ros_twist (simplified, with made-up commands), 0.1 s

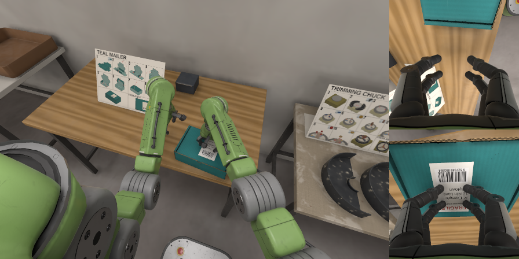R 545 93 873, 5 -1 -100, 11 99 0, 35, tips 19 -26 146, 18 25 146, -18 26 147, -18 -26 147. L 544 300 940, 19 12 -98, -98 8 -18, 48, tips 18 32 147, 18 -32 147, -18 -32 147, -18 32 147. Base. Camera 101 24 1582, 57 19 -80, 31 -95 0

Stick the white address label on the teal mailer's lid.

right_twist: {linear: {x: 0.000, y: -0.009, z: 0.058}, angular: {x: 0.00, y: 0.00, z: 0.00}}
right_gripper: {position: 0.036}
right_thumb: {thumb_x: 0.000, thumb_y: 0.000, thumb_z: 0.000}
right_index: {index_x: 0.000, index_y: 0.000, index_z: 0.000}
right_middle: {middle_x: 0.000, middle_y: 0.000, middle_z: 0.000}
right_ring: {ring_x: 0.000, ring_y: 0.000, ring_z: 0.000}
left_twist: {linear: {x: 0.005, y: 0.001, z: -0.003}, angular: {x: 0.00, y: 0.00, z: 0.00}}
left_gripper: {position: 0.049}
left_thumb: {thumb_x: 0.000, thumb_y: 0.000, thumb_z: 0.000}
left_index: {index_x: 0.000, index_y: 0.000, index_z: 0.000}
left_middle: {middle_x: 0.000, middle_y: 0.000, middle_z: 0.000}
left_ring: {ring_x: 0.000, ring_y: 0.000, ring_z: 0.000}
cmd_vel: {linear: {x: 0.000, y: 0.000}, angular: {z: 0.00}}
